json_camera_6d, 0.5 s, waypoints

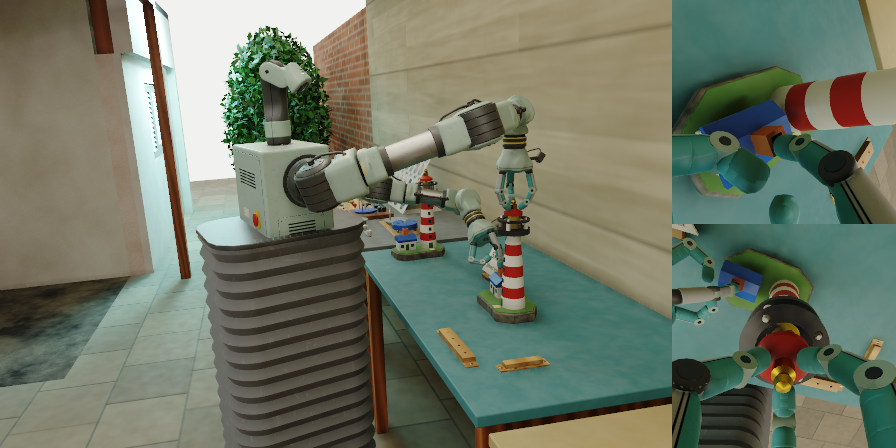R 474 -54 1472, 6 97 24, -9 24 -97, 23, tips 0 -20 146, 17 10 146, -17 10 147. L 476 117 1612, 30 79 -54, 17 -60 -78, 9, tips 0 0 147, 16 -10 108, -16 -9 109. Base. Camera 643, -7 -97 -23
{"right": {"position": [0.474, -0.054, 1.472], "rotation": [0.994, -0.040, -0.106, -0.093, 0.242, -0.966], "gripper": 0.023, "thumb": [0.000, -0.020, 0.146], "index": [0.017, 0.010, 0.146], "middle": [-0.017, 0.010, 0.147]}, "left": {"position": [0.476, 0.117, 1.612], "rotation": [0.940, -0.142, 0.311, 0.168, -0.600, -0.782], "gripper": 0.009, "thumb": [0.000, 0.000, 0.147], "index": [0.016, -0.010, 0.108], "middle": [-0.016, -0.009, 0.109]}, "base": [0.000, 0.000, 0.000]}

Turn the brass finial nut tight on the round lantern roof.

{"right": {"position": [0.475, -0.053, 1.473], "rotation": [0.994, -0.040, -0.106, -0.093, 0.243, -0.966], "gripper": 0.012, "thumb": [0.000, -0.016, 0.146], "index": [0.010, 0.005, 0.146], "middle": [-0.014, 0.008, 0.146]}, "left": {"position": [0.475, 0.127, 1.615], "rotation": [0.940, -0.140, 0.312, 0.174, -0.587, -0.791], "gripper": 0.016, "thumb": [-0.001, -0.010, 0.141], "index": [0.016, -0.010, 0.108], "middle": [-0.016, -0.009, 0.109]}, "base": [0.000, 0.000, 0.000]}
